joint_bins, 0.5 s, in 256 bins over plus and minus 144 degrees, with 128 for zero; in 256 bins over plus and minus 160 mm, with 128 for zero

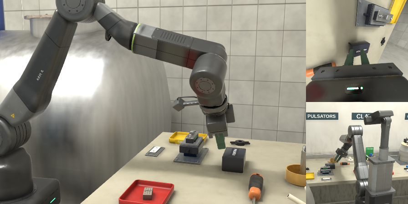R joints 1 42 63 34 69 -14, 672 52 90, 16 53 -84, -9 85 52, 20. Torso joints 318. Camera 661 -903 367, -18 97 -18, 98 18 0

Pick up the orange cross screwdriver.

124 135 117 105 136 105 46 128
